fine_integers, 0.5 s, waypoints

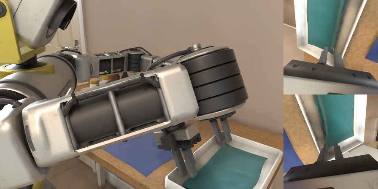R 395 -2 41, 29 -31 -91, 61 -67 42, 20. L 564 151 40, 28 -31 -91, -61 67 -42, 20. Base. Camera 224 -480 426, 10 94 -33, 99 -11 0
39465,-191,4145,25448,9826,2216,1997,56394,15104,4043,-10512,27299,-6035,1994,0,0,0

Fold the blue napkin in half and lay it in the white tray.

38656,744,13014,26573,11596,1577,1997,54233,17521,12934,-12010,27638,-3608,1995,-12,3,1
